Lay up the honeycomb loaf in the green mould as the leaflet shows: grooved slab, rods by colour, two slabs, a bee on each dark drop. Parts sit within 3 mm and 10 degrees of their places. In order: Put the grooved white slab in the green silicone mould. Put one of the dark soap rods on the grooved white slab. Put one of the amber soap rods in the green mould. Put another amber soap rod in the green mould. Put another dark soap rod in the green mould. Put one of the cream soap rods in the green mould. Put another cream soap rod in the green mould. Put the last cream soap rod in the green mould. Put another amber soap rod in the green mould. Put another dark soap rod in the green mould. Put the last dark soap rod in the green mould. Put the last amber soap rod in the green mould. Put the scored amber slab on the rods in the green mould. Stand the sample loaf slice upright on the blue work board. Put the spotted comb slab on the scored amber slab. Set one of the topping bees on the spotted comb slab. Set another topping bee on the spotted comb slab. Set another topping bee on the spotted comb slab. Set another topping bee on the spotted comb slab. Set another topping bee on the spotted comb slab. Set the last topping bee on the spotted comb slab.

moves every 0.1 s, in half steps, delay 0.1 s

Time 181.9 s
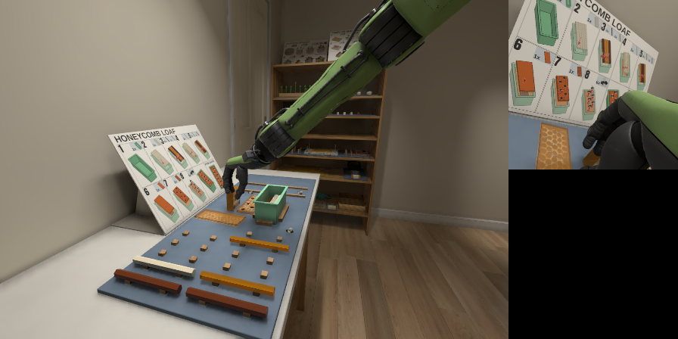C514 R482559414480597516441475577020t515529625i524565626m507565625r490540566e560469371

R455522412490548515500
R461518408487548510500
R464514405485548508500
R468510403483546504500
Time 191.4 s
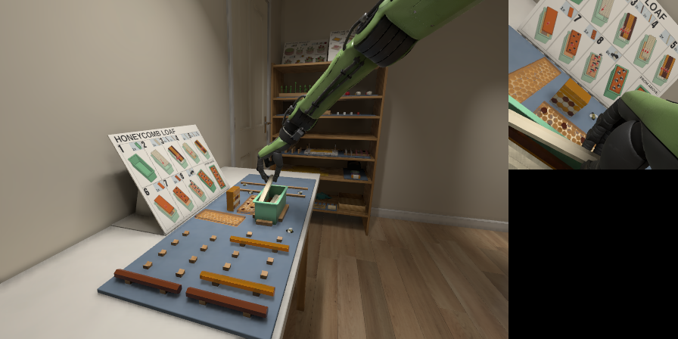C514 R512556441508599513406503534009t515535624i523559626m506560625r490544555e560467376

R499514494508500497500
R499510494507500495500
R499506494505500495500
R499504494502500496500
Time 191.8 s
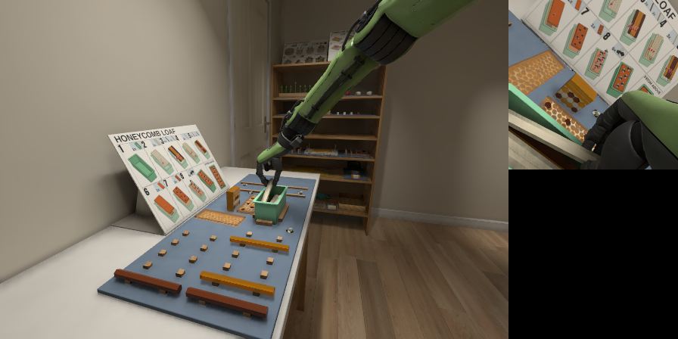C514 R511559440511598518406504534009t515535624i523559626m506560625r490544555e560466376

R499504494502500496500
R499502492503500494500
R499500494
R499498496500500496500
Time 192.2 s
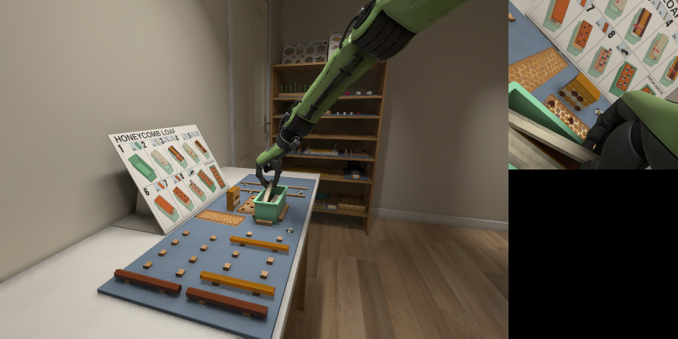C514 R511560439514597520406507534009t515535624i523559626m506560625r490544555e559464377

hold
R500500498
hold
Rt502510497i500494498m499495498
Rt501503499i500498499m500498499
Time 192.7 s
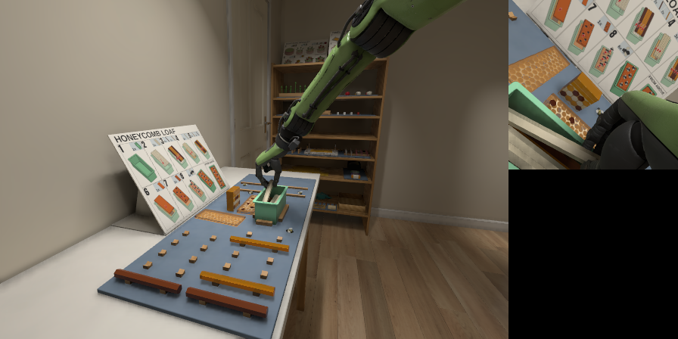C514 R511559439515597520406507535009t515535624i523559626m506560625r490544555e558463377

Rt500499500i500501500m500501500
Rt500498500i499502500m500502500
Rt500497500i499504500m500504500
Rt500496500i500504500m500505500
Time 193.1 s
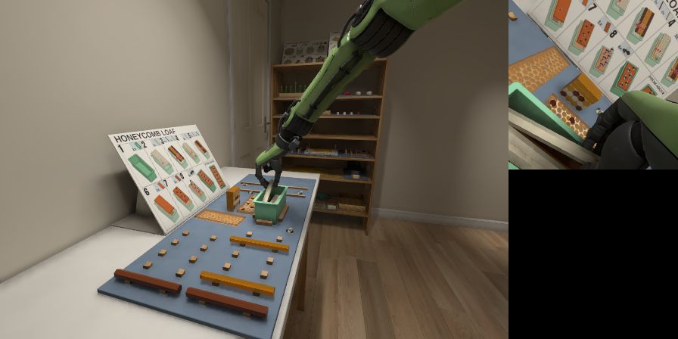C514 R511559439515597520406507534013t514533625i523561626m506561625r490544555e558463377

Ri500504500m500503500r500499502
Rm500501500
Ri500504500
hold
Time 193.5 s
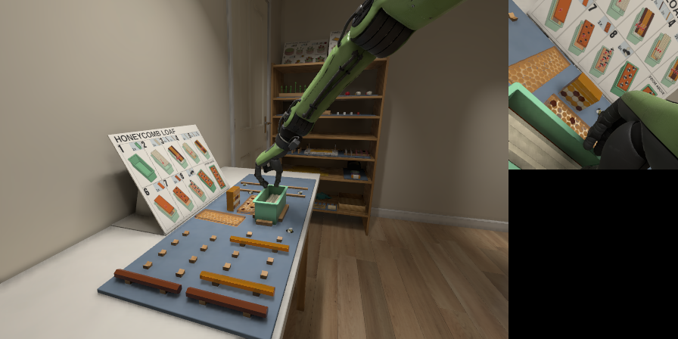C514 R511559439515597520406507534020t514529625i523564625m506565625r490543557e558463377

hold
hold
Ri501502501
R500490500e500492500
R500474500e500476500
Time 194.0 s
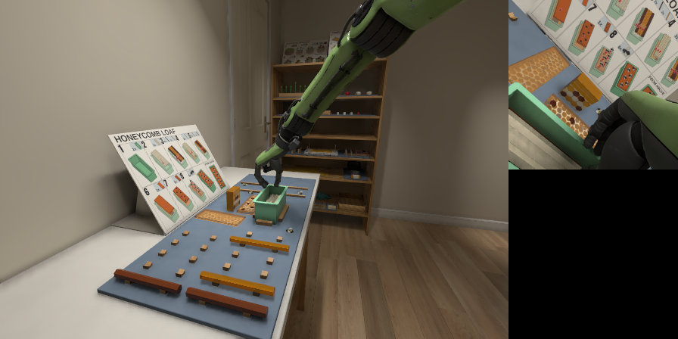C514 R511559439515597520406507534021t514529625i523566626m506565625r490543557e558463377

R500458500i500499500r500499503e500460500
R502448498i500498500r500499505e498452500
R502442496i500497499r500499505e494448499
R500444498r500499505e496450500
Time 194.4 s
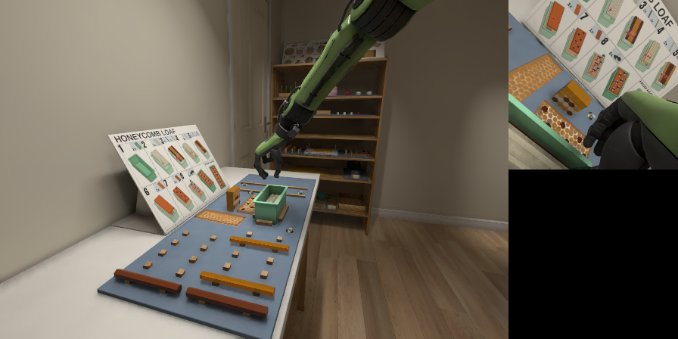C514 R511550439516597520406508534021t514529625i524566626m506565625r490542561e557456377

R500450498r500499504e500454500
R502462496t501500500e506462501
R502480496e508478501
hold
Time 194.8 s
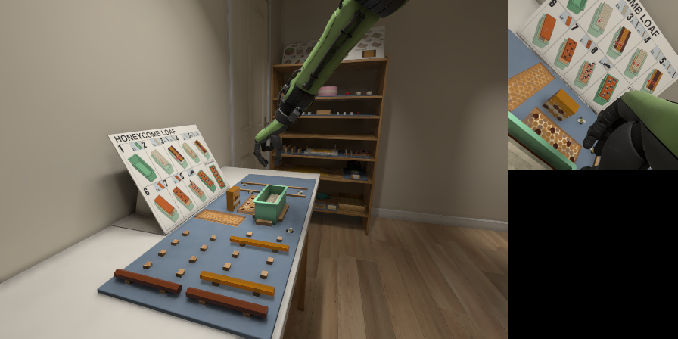C514 R511541439515597520406508534020t515529625i524564625m506565625r490541566e557446377

hold
hold
hold
R488508486501506506500
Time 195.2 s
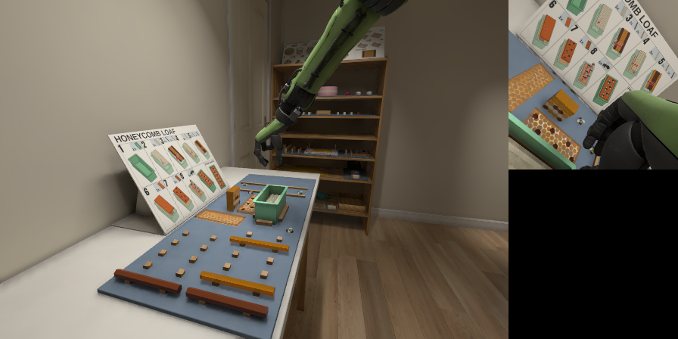C514 R511541439515597520406508534020t515529625i524564625m506565625r490541566e558445377

R473520472503514510500
R459532457506520517500
R449534443507526521500
R448532429505532525500
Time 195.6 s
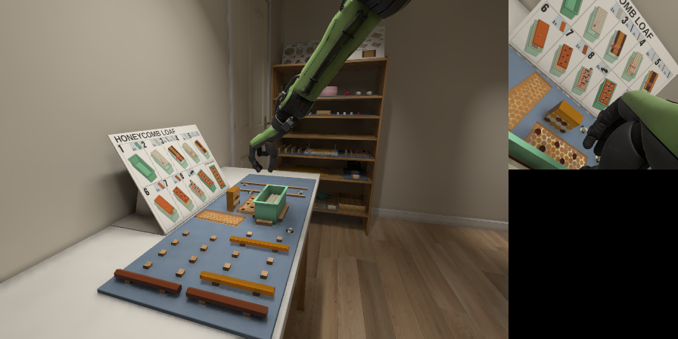C514 R505546432509597522411498545020t515529625i524564625m506565625r490541566e558446376

R454528418505536527500
R463526411502538529500
R471522406501542526500
R484524403499544524500
